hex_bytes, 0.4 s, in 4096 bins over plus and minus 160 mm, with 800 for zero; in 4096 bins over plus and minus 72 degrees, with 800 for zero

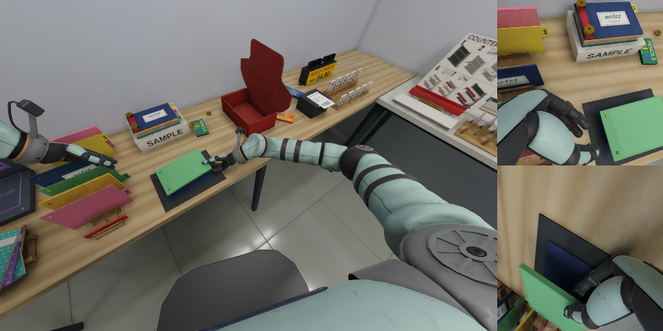R -136 489 337, -96 -15 -23, -14 99 -3, 3, tips 12 30 104, 17 44 105, 3 46 105. L -350 367 250, 82 57 -2, 47 -70 -53, 20, tips 13 -23 105, 18 -56 105, 3 -55 105. Base. Camera 545, 3 82 57, 100 -4 0

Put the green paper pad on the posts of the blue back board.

7FA83B7FD7CC7FC7ECFFF7EB79A83380183A81E7FA81980D79478E7358777FB879C3E800800800800800800800800800800800800
